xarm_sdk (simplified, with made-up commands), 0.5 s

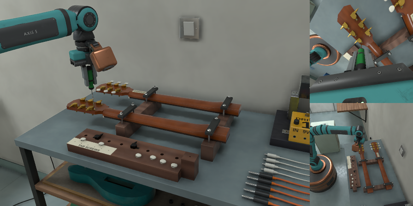R 723 -234 198, -1 1 -100, 84 -54 -1, 20. Base. Camera -72 -845 555, 83 37 -42, 39 -92 -4
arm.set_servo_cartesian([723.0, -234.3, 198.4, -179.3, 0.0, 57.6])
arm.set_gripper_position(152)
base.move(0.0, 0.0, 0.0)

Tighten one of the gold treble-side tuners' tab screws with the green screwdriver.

arm.set_servo_cartesian([723.7, -233.5, 198.1, -179.9, 0.1, 125.6])
arm.set_gripper_position(3)
base.move(-0.2, 0.0, 0.0)
